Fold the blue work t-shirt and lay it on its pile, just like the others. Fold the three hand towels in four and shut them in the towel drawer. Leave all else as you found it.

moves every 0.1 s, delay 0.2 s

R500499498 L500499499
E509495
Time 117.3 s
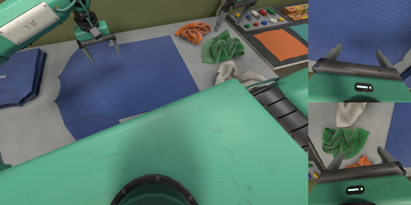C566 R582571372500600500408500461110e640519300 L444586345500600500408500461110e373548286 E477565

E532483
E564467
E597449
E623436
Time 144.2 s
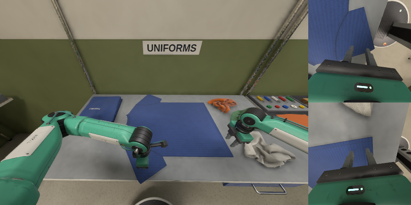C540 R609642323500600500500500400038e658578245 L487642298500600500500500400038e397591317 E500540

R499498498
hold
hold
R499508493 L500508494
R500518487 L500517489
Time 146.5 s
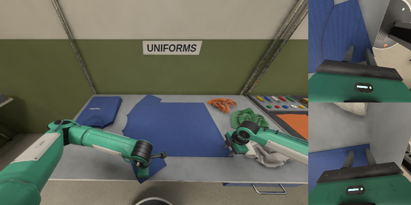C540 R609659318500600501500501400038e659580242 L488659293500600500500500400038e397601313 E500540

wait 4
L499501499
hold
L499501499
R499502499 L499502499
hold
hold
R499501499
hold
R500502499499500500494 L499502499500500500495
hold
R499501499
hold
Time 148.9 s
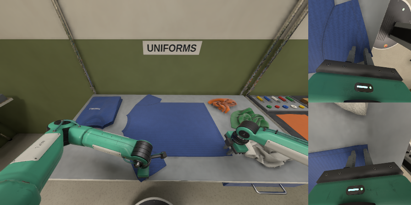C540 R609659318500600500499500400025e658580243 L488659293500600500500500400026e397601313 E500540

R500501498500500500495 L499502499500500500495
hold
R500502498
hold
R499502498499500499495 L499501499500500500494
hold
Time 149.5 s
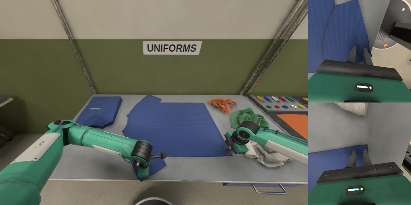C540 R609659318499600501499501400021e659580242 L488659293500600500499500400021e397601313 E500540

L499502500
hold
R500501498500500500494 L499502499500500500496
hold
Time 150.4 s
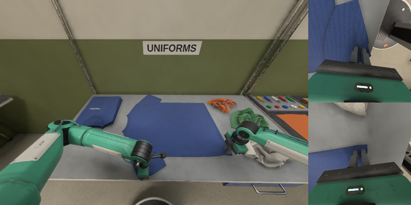C540 R609659318500600501500501400010e658580243 L488659293500600500499500400009e397601313 E500540

R499501499500500500500
R500502499500500500497 L499502500500500500497
hold
L499502499500500500503
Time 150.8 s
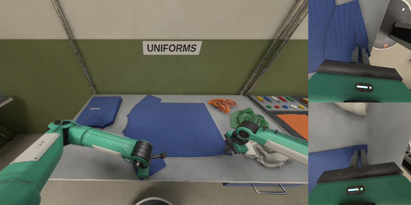C540 R609659318500600500500500400004e658580243 L488659293500600500499500400004e397601313 E500540

R500501499500500500503
R500502499500500500495 L499502499500500500495
hold
hold
R499501499
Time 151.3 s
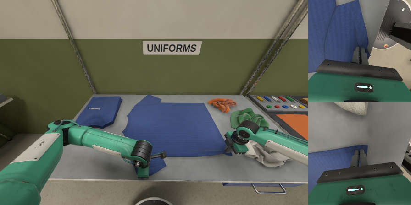C540 R609659318500600500500500400002e659580243 L488659293501600500499500400002e397601313 E500540

hold
R500502499
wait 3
R499501498 L499501499
R500496493 L499495495
R500490488 L499490490
R499489484 L500489485
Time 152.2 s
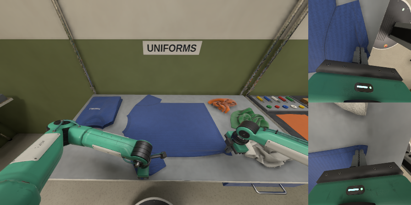C540 R609659318500600500500500400002e659579242 L487659293500600500499500400002e397601313 E500540

R499491481 L500492482
R499494478 L500495479
R499496477 L499496477
R500497475 L499497474
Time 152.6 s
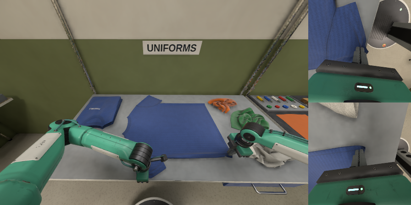C540 R609655310500600500500500400002e660571237 L488655287500600500499500400002e399602313 E500540

R500498475 L499498473
R499498483 L499499482
hold
hold
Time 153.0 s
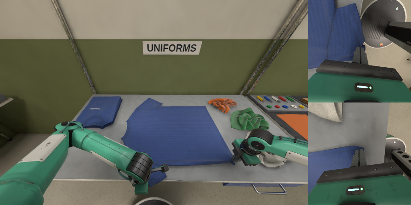C540 R609654301500600500500500400002e661563233 L488654276500600500499500400002e403605313 E500540

hold
hold
hold
L499500498
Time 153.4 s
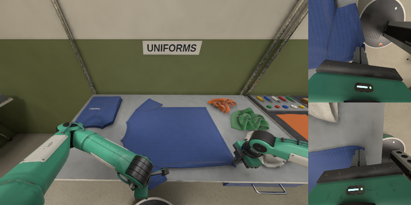C540 R609654300499600500500500400002e661563232 L487654276500600500499500400002e403605313 E500540

hold
hold
hold
R500496501 L499487504
R500492502500500499500 L499475509
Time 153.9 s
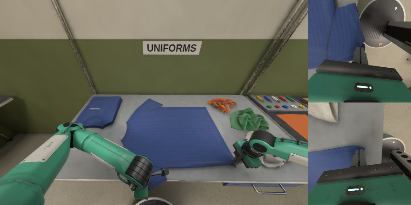C540 R609654300500600500500500400002e661563232 L487654276500600500499500400002e403605313 E500540

R500490504 L499470513
R499490505 L499471514500500501500
R499490505 L499473515499500501500
R499490506499500500500 L500474516498500500500
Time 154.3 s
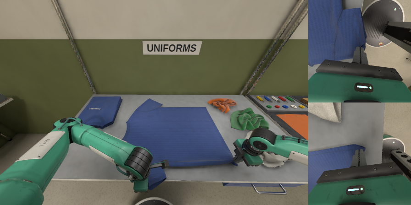C540 R609651302500600500500500400002e661563233 L487643281500600500499500400002e402598316 E500540

R499489507497500500500 L499475517497500500500
R499488508495500500500 L499475518496500500500
R499488508494500500500 L500476520495500500500
R498489509494500500500 L500477521494500500500
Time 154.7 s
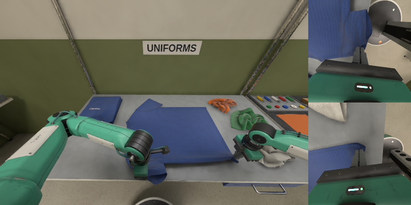C540 R609646305500600496500496400002e661566235 L487632289500600496499496400002e400590318 E500540

R499490510495500500500 L499480522494499500500
R499491510495500500500 L499483523495499500500
R499492510494500500500 L499486524494500500500
R499493510493500499500 L499488525494500500500
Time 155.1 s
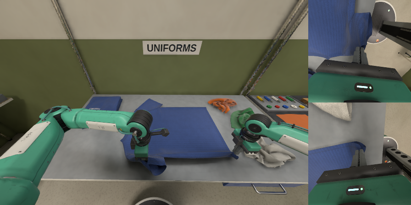C540 R609642310500599487500487401002e660574240 L488623298500599487500487401002e397585319 E500540

R499494512493500499500 L499489527494500500500
R498495512493500500500 L499491528493500500500e498484503
R499496512493500500500 L499492528493500500500e498478504
R499496513493500500500 L499494529494500500500e503484504
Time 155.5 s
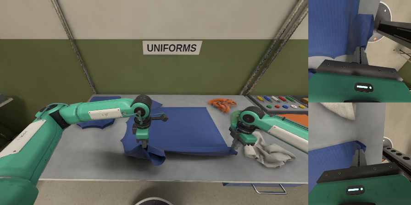C540 R609640315500597477500477403002e657582248 L488618310500597477500477403002e396580319 E500540

R499498512494500500500 L499497528494500500500
R499499512494500500500e491509522 L498500528493500500500
R499500512493500499500e491504523 L498502528493500500500e508497505
R499501513493500499500e491502524 L499505528494500500500e509490505
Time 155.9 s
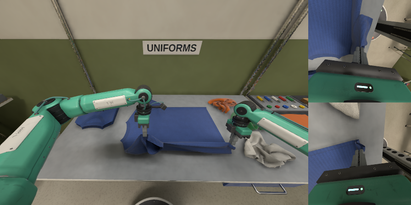C540 R609640321500595467500467405002e653588257 L488617323500594467500467406002e398576320 E500540

R499503512493500500500e491501523 L499507528494500500500e511492506
R499503512494500500500e491500522 L499508528494500500500
R499504511494500500500e491499522 L499510526494500500500
R499504511494500500500e491498522 L499511524494500500500e517500505
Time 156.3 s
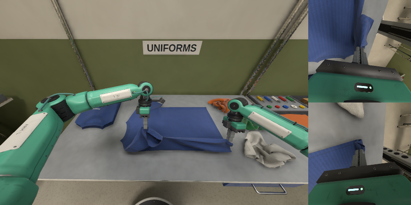C540 R609641327500591458500458409002e650588266 L488620336500590457500457410002e402574322 E500540

R499505511494500500500e490498521 L499514523494500500500e517495506
R499506510495500500500e490497521 L499515523495500500500e519499506
R499508509495500500500e490497520 L499518522495500500500
R499509509495500500500e489497521 L499521520495500500500
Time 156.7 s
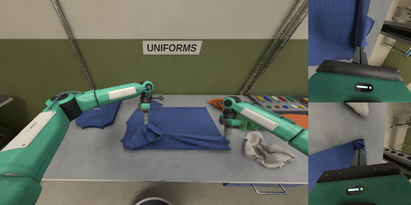C540 R609644331500586449500449414002e646587274 L488626346499586449500449414002e409574325 E500540

R499509508495500499500e489496520 L499523519495500500500
R499509507495500500500e489498518 L499524517495500500500
R499509506496500500500e489500517 L499524516496500500500
R499509505496500500500e489501515 L499524514497500500500
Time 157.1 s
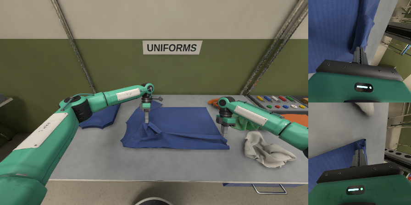C540 R609648335500582443500443418002e642585281 L488636355499581442500442419002e418579326 E500540

R499509504497500500500e490501514 L499525513497500500500
R499509503497500500500e490501513 L499526512497500500500
R500509502497500499500e490502512 L498528511497500500500
R499508501497500500500e490502513 L499526509498500500500
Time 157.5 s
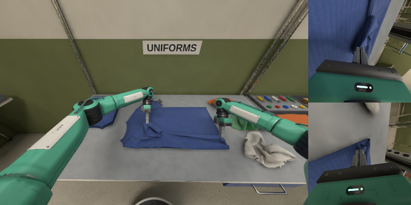C540 R609653338500579438500438421002e639585286 L488647362500578437500437422002e429585326 E500540

R499505500 L499516504
L499504500
R499498499
L498499498500500500500
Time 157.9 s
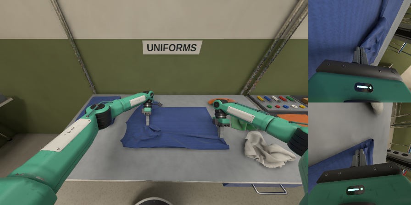C540 R609655338500577436500436423002e637585288 L488654364500577436500436423002e436588325 E500540

hold
hold
hold
hold
